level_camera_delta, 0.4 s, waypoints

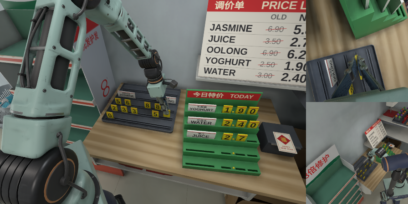R 33 581 563, 24 97 -5, -24 1 -97, 5. Base. Camera 658, -4 68 73, 100 5 0

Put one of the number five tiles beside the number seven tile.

R529405407500497501495
